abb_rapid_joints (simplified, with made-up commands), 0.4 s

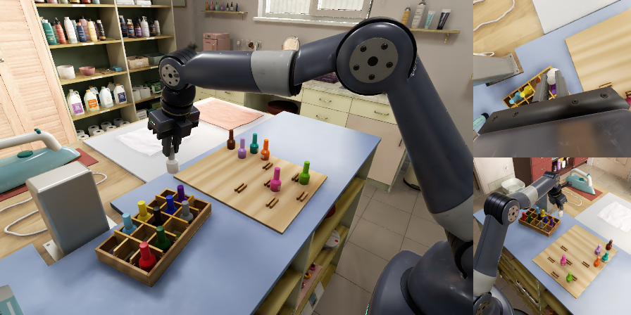R joints -15 48 46 -7 67 21, 699 147 167, 34 -2 -94, -8 -100 0, 15. Torso joints 530. Base. Camera 205 499 492, 53 -68 -51, -78 -63 2
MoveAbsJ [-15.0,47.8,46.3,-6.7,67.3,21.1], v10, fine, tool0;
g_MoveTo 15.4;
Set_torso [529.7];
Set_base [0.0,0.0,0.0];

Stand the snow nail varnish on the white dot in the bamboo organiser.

MoveAbsJ [-18.2,48.3,46.1,-7.6,67.4,24.5], v100, fine, tool0;
g_MoveTo 0.4;
Set_base [0.0,0.2,0.0];
